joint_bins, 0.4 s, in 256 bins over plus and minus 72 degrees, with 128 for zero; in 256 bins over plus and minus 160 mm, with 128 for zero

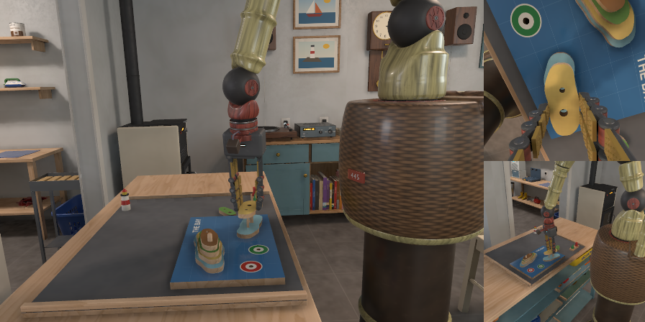R joints 4 19 53 90 -17 22 139, 475 -63 94, -8 -11 -99, 79 -61 0, 38. Torso joints 411. Base. Camera 789 678 368, -37 -91 -21, -92 38 -3

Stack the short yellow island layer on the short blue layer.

128 128 129 129 128 127 130 52 128 128 128 128
